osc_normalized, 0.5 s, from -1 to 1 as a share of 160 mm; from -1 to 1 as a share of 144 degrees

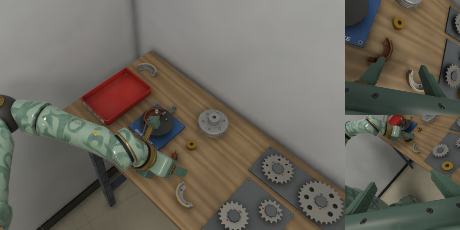R 391 -57 1081, 16 77 -62, 87 -41 -29, 110. L 539 263 877, 55 -13 -82, 21 -93 29, 70. Camera 279 -40 1673, 37 44 -82, 79 -61 3

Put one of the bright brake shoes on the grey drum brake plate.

[0.000, 0.000, 0.000, 0.000, 0.000, 0.000, -1.00, -0.112, -0.240, 0.012, -0.054, 0.159, 0.213, -0.27]
